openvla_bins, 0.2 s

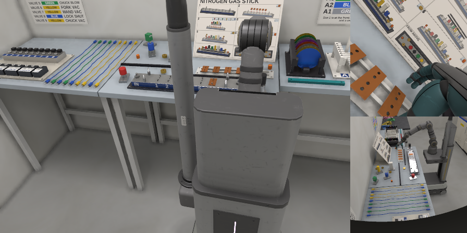R 356 -234 1240, 10 77 63, 27 -63 73, 66, tips 13 0 104, 18 79 105, 3 79 105. Base. Camera 1509, -9 -78 -62

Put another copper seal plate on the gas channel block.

128 128 128 128 128 128 211 128 128 128 128 128 128 128 128 128 128 128 128
